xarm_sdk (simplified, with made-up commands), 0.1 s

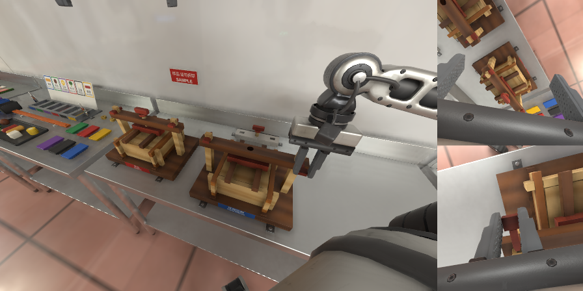R 237 -316 205, -13 12 -98, 71 71 -1, 21. L 402 -38 504, 0 0 -100, 0 100 0, 110. Base. Head -25 42. Camera 116 -36 489, 67 -32 -67, -42 -91 0
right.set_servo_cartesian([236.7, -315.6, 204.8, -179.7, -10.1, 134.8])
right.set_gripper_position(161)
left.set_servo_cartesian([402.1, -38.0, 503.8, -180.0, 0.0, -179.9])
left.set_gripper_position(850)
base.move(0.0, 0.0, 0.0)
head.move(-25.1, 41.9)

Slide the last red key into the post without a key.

right.set_servo_cartesian([236.6, -315.6, 198.8, -179.8, -10.1, 134.8])
right.set_gripper_position(0)
left.set_servo_cartesian([402.2, -37.9, 503.7, -180.0, 0.0, -179.9])
